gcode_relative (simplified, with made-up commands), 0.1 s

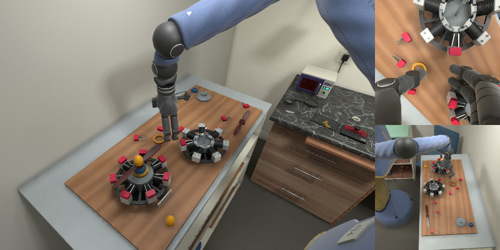R 722 -81 121, -1 -1 -100, -90 43 0, 48, tips 0 -36 177, 15 34 178, -15 35 178. Base. Camera 249 267 672, 54 -51 -66, -66 -75 4

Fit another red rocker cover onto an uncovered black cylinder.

G91 G1 X19.1 Y9.8 Z-7.6 A0.1 B0.0 C-1.0 S48.4
